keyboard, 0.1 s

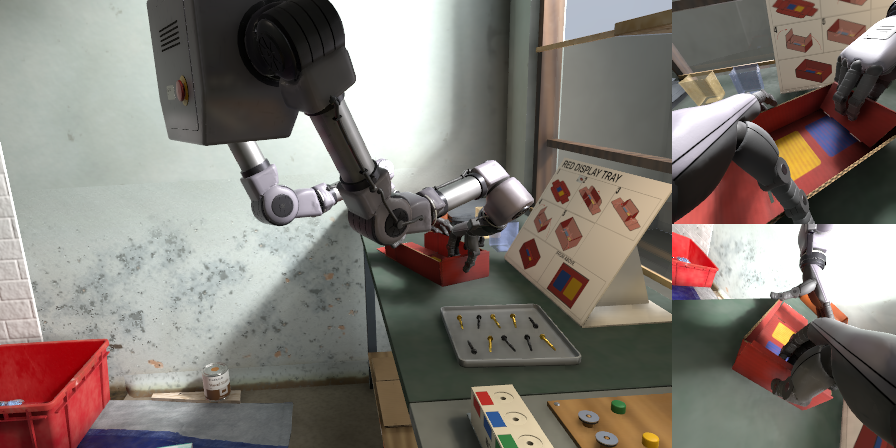R 280 407 1149, -10 99 13, -39 -16 91, 24, tips 15 29 123, 22 68 125, 5 68 124, -11 41 61, -27 39 55. L 215 401 1289, 11 89 -44, -97 1 -23, 96, tips 15 38 106, 29 -132 104, 5 -133 105, -19 -133 101, -45 -127 79. Base. Camera 450, -1 25 97, 100 5 0

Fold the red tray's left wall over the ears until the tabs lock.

R> s1 x20 thumb 0 1 -1
